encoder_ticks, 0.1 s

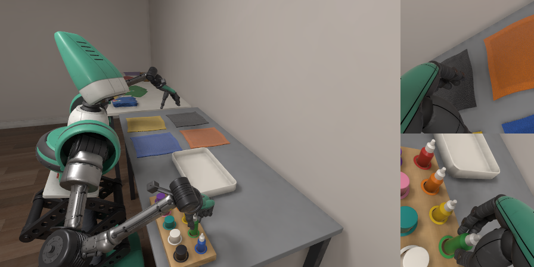R joints -15 55 59 113 97 -97 -45, 364 -465 897, 1 -1 -100, 70 71 0, 17, tips 14 29 124, 24 61 125, 7 62 125, -10 43 56, -22 42 51. L joints 98 79 -56 121 73 -92 52, 498 325 1013, 1 -1 -100, -97 -26 0, 96, tips 15 12 123, 21 -106 124, 4 -106 125, -13 -107 122, -28 -104 102. Torso joints 154. Base. Camera 163 -939 1446, 36 83 -43, 93 -37 5
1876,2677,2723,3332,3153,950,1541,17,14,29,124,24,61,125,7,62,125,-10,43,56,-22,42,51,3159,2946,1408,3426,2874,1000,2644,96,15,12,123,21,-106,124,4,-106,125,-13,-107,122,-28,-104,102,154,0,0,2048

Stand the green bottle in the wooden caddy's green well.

1874,2667,2726,3342,3147,953,1536,3,15,43,120,22,54,123,6,53,121,-10,43,56,-21,42,51,3159,2946,1408,3426,2874,1000,2644,96,15,12,123,21,-106,124,4,-106,125,-13,-107,122,-28,-104,102,154,0,0,2048
